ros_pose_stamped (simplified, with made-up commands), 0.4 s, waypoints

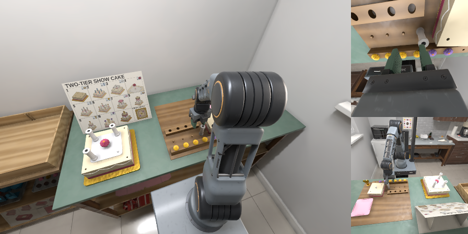R 402 -117 125, 0 1 -100, 7 -100 -1, 43. Base. Camera 15 141 683, 63 -21 -75, -32 -95 0
pose: {position: {x: 0.4016, y: -0.1168, z: 0.1254}, orientation: {x: -0.999, y: -0.033, z: 0.001, w: 0.005}}
gripper: {position: 0.0431}
base: {forward: 0.0000, left: 0.0000, turn_left: 0.000}

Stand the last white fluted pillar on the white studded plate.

pose: {position: {x: 0.4034, y: -0.1497, z: 0.1188}, orientation: {x: -1.000, y: 0.000, z: 0.002, w: 0.003}}
